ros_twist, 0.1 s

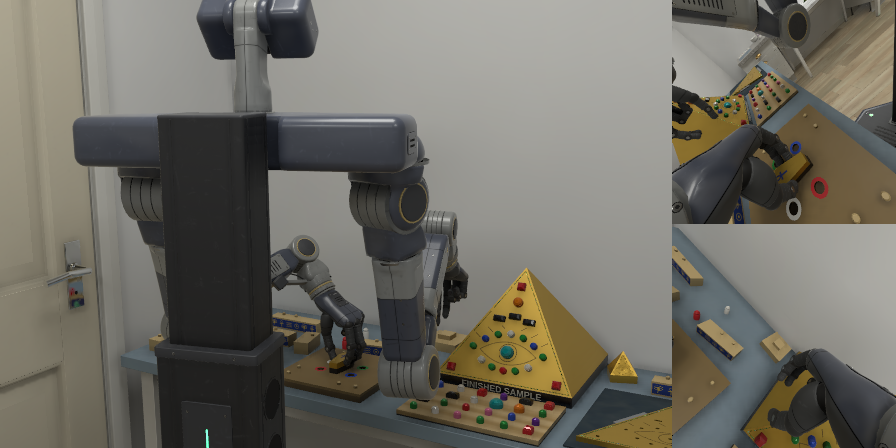R 442 -227 931, 0 0 -100, 100 0 0, 40, tips 15 19 125, 23 74 125, 7 74 125, -10 40 66, -21 39 60. L 378 -33 843, 0 -3 -100, 35 94 -3, 26, tips 15 -25 125, 24 -66 125, 6 -66 125, -10 -43 56, -22 -42 51. Base. Camera -1164 -520 1423, 94 30 -18, 30 -95 -2

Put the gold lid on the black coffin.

right_twist: {linear: {x: 0.000, y: 0.000, z: 0.000}, angular: {x: 0.00, y: 0.00, z: 0.00}}
right_gripper: {position: 0.040}
right_thumb: {thumb_x: 0.000, thumb_y: 0.000, thumb_z: 0.000}
right_index: {index_x: 0.000, index_y: 0.000, index_z: 0.000}
right_middle: {middle_x: 0.000, middle_y: 0.000, middle_z: 0.000}
right_ring: {ring_x: 0.000, ring_y: 0.000, ring_z: 0.000}
right_little: {little_x: 0.000, little_y: 0.000, little_z: 0.000}
left_twist: {linear: {x: 0.000, y: 0.000, z: 0.000}, angular: {x: 0.00, y: 0.00, z: 0.00}}
left_gripper: {position: 0.032}
left_thumb: {thumb_x: 0.000, thumb_y: 0.016, thumb_z: 0.001}
left_index: {index_x: 0.000, index_y: 0.000, index_z: 0.000}
left_middle: {middle_x: 0.000, middle_y: -0.018, middle_z: 0.002}
left_ring: {ring_x: 0.000, ring_y: 0.000, ring_z: 0.000}
left_little: {little_x: 0.000, little_y: 0.000, little_z: 0.000}
cmd_vel: {linear: {x: 0.000, y: 0.000}, angular: {z: 0.00}}
